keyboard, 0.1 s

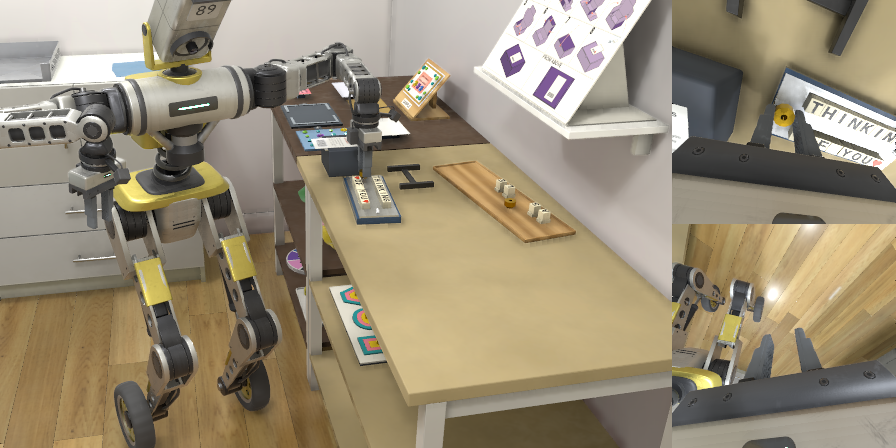R -473 689 1419, -11 99 7, -49 0 -87, 30. L 81 748 1838, 0 100 0, 29 0 -96, 25. Base. Camera 792, 0 44 90, 100 -1 0

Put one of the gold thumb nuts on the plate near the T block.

L> e11 x9
